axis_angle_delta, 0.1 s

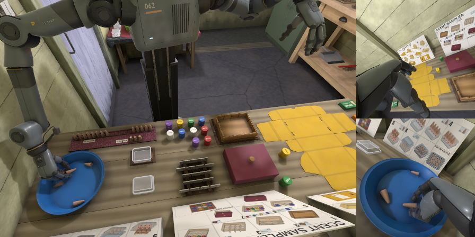R 373 -565 842, -4 22 -98, 100 -4 -5, 9, tips 17 29 124, 25 64 125, 6 43 75, -13 40 67. L 371 420 1226, 1 0 -100, -98 -17 -1, 96, tips 17 13 122, 29 -106 123, 6 -107 125, -18 -107 121. Base. Camera 796 -207 1551, -59 21 -78, 35 94 -1

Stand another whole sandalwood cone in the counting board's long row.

right position: 0.0 0.1 0.0; gripper: 0.9; thumb: 0.0 0.0 0.0; index: 0.0 0.0 0.0; middle: 0.0 0.0 0.0; ring: 0.0 0.0 0.0
left position: 0.0 0.0 0.0
base: 0.0 0.0 0.0
